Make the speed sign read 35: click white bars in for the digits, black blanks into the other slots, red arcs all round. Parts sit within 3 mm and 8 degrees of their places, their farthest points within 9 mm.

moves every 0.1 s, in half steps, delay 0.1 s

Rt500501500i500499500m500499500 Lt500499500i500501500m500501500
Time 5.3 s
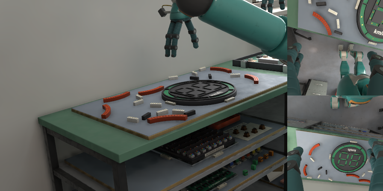C516 R614533609501600500438500422126t500425646i512574647m488574647e657500664 L528555566500600499562501579126t500575645i512426647m488426647e531512493

R501506506500502500500t500509500i500491500m500491500 Lt500491500i500509500m500509500
R499514514500506500500t500512500i500488500m500488500 Lt500488500i500512500m500512500
R497528530500510500500t500511500i500489500m500489500 Lt500489500i500511500m500511500
R497542545499516502500t500508499i500490499m500490499 Lt500492500i500511500m500511500
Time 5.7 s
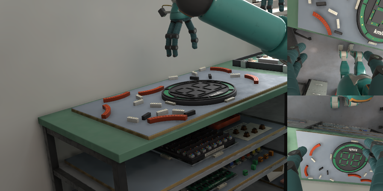C516 R614536612501600500435500424109t500436646i512562647m488562647e659502666 L528555566500600499562501579109t500564646i512438647m488438647e531512493

R496554559499520502500t500506500i500489500m500489500 Lt500493500i500511500m500511500
R496564569499524502500t500506500i500489500m500489500 Lt500494500i500511500m500511500
R497570575499526502500t500506500i500488500m500488500 Lt500494500i500511500m500511500
R496574576499528502500t500507500i500489500m500489500e557542524 Lt500494500i500511500m500511500
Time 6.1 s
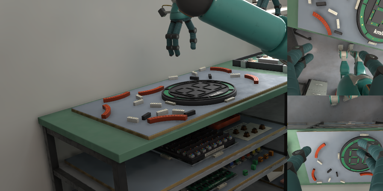C516 R613550626499600499423499436088t500444646i512549647m488549647e668512673 L528555566500600499562501579088t500556646i512450647m488450647e531512493

R496574576500528503500t500508500i500489500m500489500 Lt500493500i500511500m500511500
R495574574500526503500t500508500i500488500m500488500 Lt500492500i500511500m500511500
R497574572500526503500t500509500i500488500m500488500 Lt500491500i500512500m500512500
R497576572500528503500t500509500i500488500m500488500 Lt500491500i500512500m500512500
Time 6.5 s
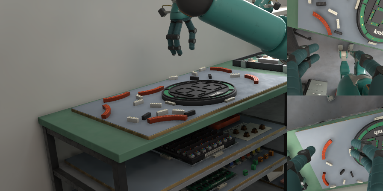C516 R612566642498600498412497453065t500453646i512535647m488535647e679521677 L528555566500600499562501579066t500547646i512463647m488463647e531512493

R497576572500528503500t500509500i500488500m500488500 Lt500491500i500512500m500512500
R495578571500528503500t500511500i500489500m500489500 Lt500491500i500513500m500513500
R495580568500526503500t500512500i500494500m500494500 Lt500489500i500506500m500506500
R496580566500526503500t500512500i500496500m500496500 Lt500488500i500506500m500506500
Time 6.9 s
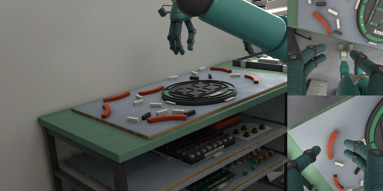C516 R612584658496600499404496472040t500466646i512523647m488523647e685528679 L528555566500600499562501579041t500536646i512477647m488477647e531512493

R497574555500524503500t500506500 Lt500487499
R499564542500520503500t500507498i500493498m500493498 Lt500498499i500503499m500503499
R498548526500516503500t500505500i500499500m500499500e504508501 Lt500492498i500508498m500508498
R498534513499510502500t500507498i500496499m500496499e500502500 Lt500495500i500501500m500501500
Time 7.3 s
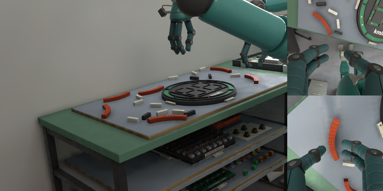C516 R611598667495600499401495487027t500475645i512519646m488519646e687532679 L528555566500600499562501579028t500526645i512481646m488481646e531512493

R499518504t500513496i500492497m500492497 Lt500496500
R500506500500502500500t500501500i500502500m500502500 Lt500499500i500499500m500499500
Ri500505501m500505501 Lt500499500i500498500m500498500
hold
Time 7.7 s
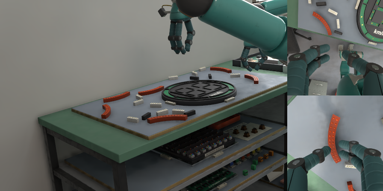C516 R611600668494600499401494490021t500480644i512518646m488518646e687532679 L528555566500600499562501579023t500522645i512482646m488482646e531512493

hold
R503506502
R509516504
R510528503
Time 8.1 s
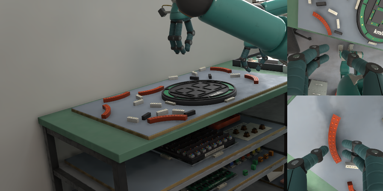C516 R612602668494600499401494490026t500478645i512521646m488521646e688533679 L528555566500600499562501579023t500521645i512480646m488480646e531512493

R508536503
R504534501
R502526501
R500514500
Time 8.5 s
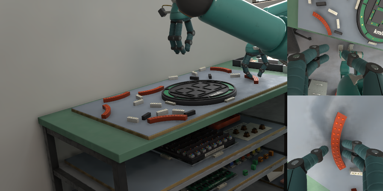C516 R613608668495600499401494490026t500478645i512521646m488521646e688534680 L528555566500600499562501579023t500521645i512480646m488480646e531512493

hold
R500502500
hold
R500500500
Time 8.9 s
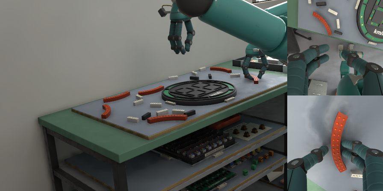C516 R613609668494600499401494490026t500478645i512521646m488521646e688535680 L528555566500600499562501579023t500521645i512480646m488480646e531512493

Rt500504500i500496500m500496500
hold
Ri500495500m500495500
Rt500504500i500495500m500495500
Rt500504500i500495500m500495500
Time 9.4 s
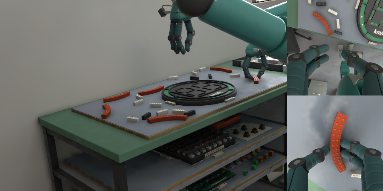C516 R613609668494600499401494490017t500482645i512516647m488516647e688535680 L528555566500600499562501579023t500521645i512480646m488480646e531512493

Rt500499500i500498500m500495500
Rt500503499i500497499m500497499
Rt500510496i500493497m500494497
Rt500517493i500489495m500490495
hold
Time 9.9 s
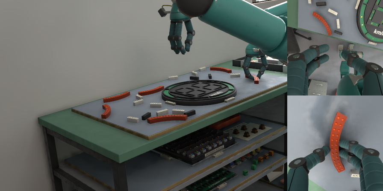C516 R613609668494600499401494490015t500483645i512515646m488515646e688535680 L528555566500600499562501579023t500521645i512480646m488480646e531512493

R498494499i500488496m500489496
R498484499
R492470491
R480458480500498500500
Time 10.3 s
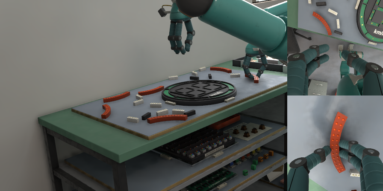C516 R613607668494600499401494490014t500484645i512515646m488515646e688534680 L528555566500600499562501579023t500521645i512480646m488480646e531512493

R460454463
R439458448500496500500
R426470435500496500500e411484506
R422482430500496500500
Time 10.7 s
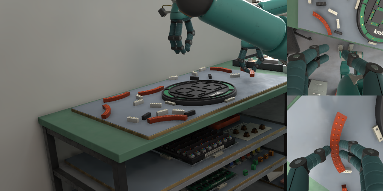C516 R603598659494600499401494487014t500484645i512515646m488515646e674531681 L528555566500600499562501579023t500521645i512480646m488480646e531512493

R421492429500496500500
R421500429500496500500
R427506437499496502500
R441510449499496502500e426500483
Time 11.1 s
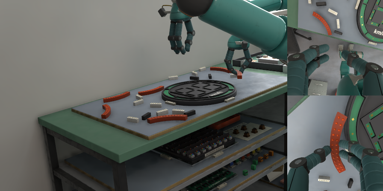C516 R586597644495600500401495484014t500484645i512515646m488515646e652531679 L528555566500600499562501579023t500521645i512480646m488480646e531511493

R460512463
R477514478
R487510491
R495504496
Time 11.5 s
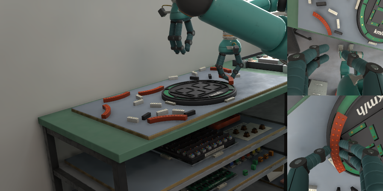C516 R578600637494600499402494483014t500484645i512515646m488515646e644532676 L528555566500600499562501579023t500521645i512480646m488480646e531511493

hold
hold
R502500501
R504504505498498499500
R505508506500496497500
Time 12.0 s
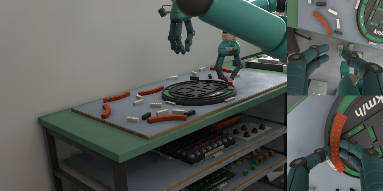C516 R578600637494600499402494483014t500484645i512515646m488515646e644532676 L528555566500600499562501579023t500521645i512480646m488480646e531511493

R504512505
R502512504501498498500
R500512503
R502512501
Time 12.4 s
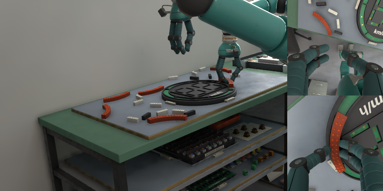C516 R578602638496600499402496481014t500484645i512515646m488515646e644533677 L528555566500600499562501579023t500521645i512480646m488480646e531511493

R502512501
R500512500
hold
hold
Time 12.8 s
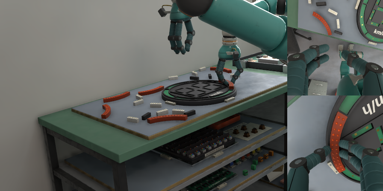C516 R579605638496600499402496481014t500484645i512514646m488514646e644534677 L528555566500600499562501579023t500521645i512480646m488480646e531511493

Rt500511496i500491497m500492498
Rt500504499i500497499m500497499
Rt500499500i500501500m500501500
Rt500498500i500502500m500502500
Rt500497500i500503500m500503500
hold
R500500500
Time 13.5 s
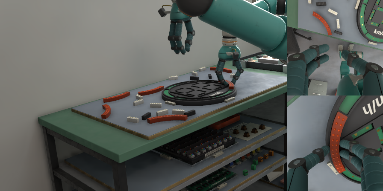C516 R579605638496600499402496481021t500480645i512518646m488518646e644535677 L528555566500600499562501579023t500521645i512480646m488480646e531511493

hold
R500496500
R500486500501500496500t500501500
R501478498503500490500t500500499i500502500m500502500
R513476499503502485500t500499500
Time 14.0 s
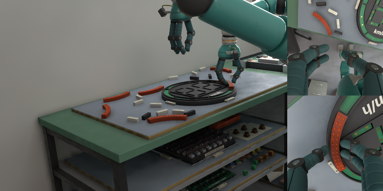C516 R579602638499600500402499481021t500480645i512518646m488518646e642533676 L528555566500600499562501579023t500521645i512480646m488480646e531511493

R523482502503502482500i500502500
R525494503503500485500
R516504502503500490500
R507510500
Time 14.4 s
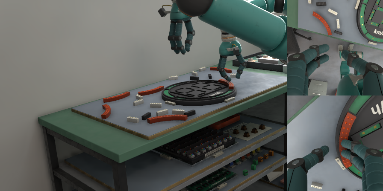C516 R583600638510599503402510482024t500479645i512520646m488520646e641532675 L528555566500600499562501579023t500521645i512480646m488480646e531511493

R502514501
R502518501
R502522501e496506499
R502528501m500502501e499506502
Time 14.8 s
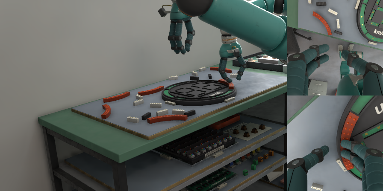C516 R583602638509600503402509482022t500479645i512518645m488518645e641532675 L528555566500600499562501579023t500521645i512480646m488480646e531511493

R504532501i500503502
R506532502i500505503m500505503
Ri500507504m500507504
Ri500508505m500509505
Ri500509505m500510505
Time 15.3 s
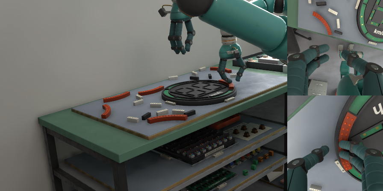C516 R583603638507600503402508482019t500479645i512515643m488515644e641533675 L528555566500600499562501579023t500521645i512480646m488480646e531512493

R510526503t500498501i500512506m500512506
R510508503t500498500i500513506m500514506
R510490507i500514506m500514505
R506482529500496497500i500512504m500513504
R503480557500492500500m500507501
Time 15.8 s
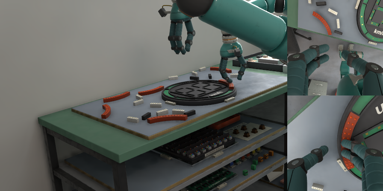C516 R584601640509600502402510482031t500477645i512526649m488526649e643532676 L528555566500600499562501579023t500521645i512480646m488480646e531512493

R505484584499488504500i500496498m500496498
R508490603499484504500i500493497m500492497e555500516
R511494610499484504500i500493497e552502514
R509496609500484507500e546506512
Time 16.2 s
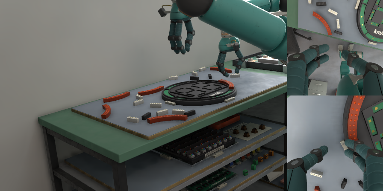C516 R585598659507600502404507472030t500477645i512524648m488524647e653532679 L528555566500600499562501579023t500521645i512480646m488480646e531512493

R509498609500482507500e536508509
R508502610499482504500i500499500
R508502610498482506500
R508504610498484506500
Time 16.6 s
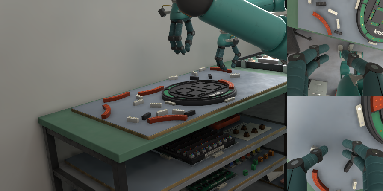C516 R587598682502600501408503460028t500477645i512522647m488522647e660535681 L528555566500600499562501579023t500521645i512480646m488480646e531512493

R508506608498484506500
R508506608498482506500
R508508608498482506500e483514500
R507512605499484504500e470516497
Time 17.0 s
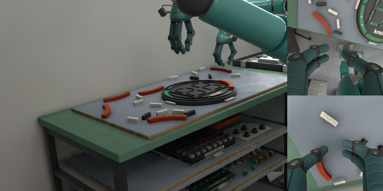C516 R588599706498600498414498449028t500477645i512522647m488522647e658539682 L528554566500600499562501579023t500521645i512480646m488480646e531511493

R507514592499486504500e462520497
R507516572499488504500e460520498
R504514548500492503500
R501512526502496501500
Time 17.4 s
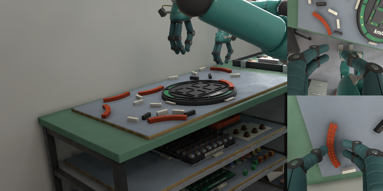C516 R590601724496600496419494441028t500477645i512522647m488522647e650543681 L528555566500600499562501579023t500521645i512480646m488480646e531512493

R500508510
hold
hold
R500500500
R500502500500498500500
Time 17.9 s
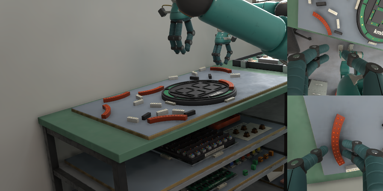C516 R590603726495600497420494440028t500477645i512522647m488522647e650543680 L528555566500600499562501579023t500521645i512480646m488480646e531512493

R499514502
R496526502
R496528502
R498526499
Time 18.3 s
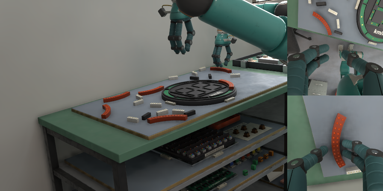C516 R589606727495600497421494439028t500477645i512522647m488522647e649546680 L528555566500600499562501579023t500521645i512480646m488480646e531512493

R501516498
hold
hold
hold
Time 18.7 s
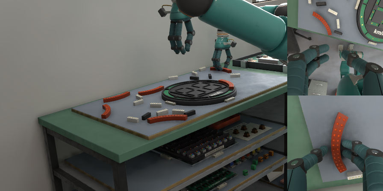C516 R589609727495600497421494439028t500477645i512522647m488522647e649547681 L528555566500600499562501579023t500521645i512480646m488480646e531512493

Rt500504500i500495500m500495500
hold
Rt500504500i500495500m500495500
Rt500504500i500494500m500495500
Rt500504501i500494500m500495500
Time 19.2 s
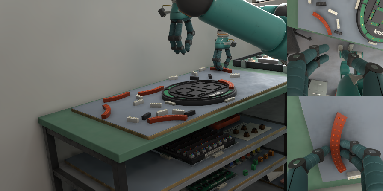C516 R589609727495600497421494439018t500482645i512516647m488517647e649547681 L528555566500600499562501579023t500521645i512480646m488480646e531512493

Rt500502501i500494500m500494500
Rt500503499i500497499m500497499
Rt500510496i500493497m500493497
Rt500516493i500489495m500489495
Rt500516493i500488495
R498496499t500517493i500487495m500487495
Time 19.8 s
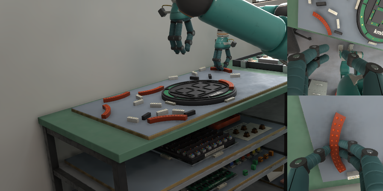C516 R589609727496600497421494439014t500483645i512514647m488514647e649547681 L528555566500600499562501579023t500521645i512480646m488480646e531512493

R498486496
R496474485
R495468466500502500500
R490466443500510500500
